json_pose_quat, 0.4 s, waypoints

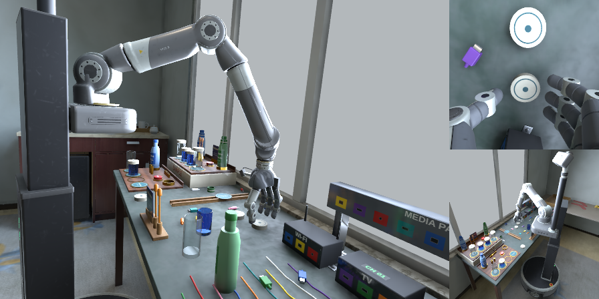R 512 -369 52, 3 0 -100, 99 10 3, 70, tips 0 -48 176, 30 46 178, 0 46 178, -30 46 178. Base. Camera -201 -937 421, 66 73 -15, 75 -66 8
{"arm": {"position": [0.512, -0.369, 0.052], "rotation": [0.011, 0.669, 0.743, 0.012], "gripper": 0.070, "thumb": [0.000, -0.048, 0.176], "index": [0.030, 0.046, 0.178], "middle": [0.000, 0.046, 0.178], "ring": [-0.030, 0.046, 0.178]}, "base": [0.000, 0.000, 0.000]}

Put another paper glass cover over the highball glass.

{"arm": {"position": [0.514, -0.369, 0.026], "rotation": [0.011, 0.666, 0.746, 0.012], "gripper": 0.068, "thumb": [0.000, -0.046, 0.176], "index": [0.030, 0.044, 0.178], "middle": [0.000, 0.044, 0.178], "ring": [-0.030, 0.044, 0.178]}}
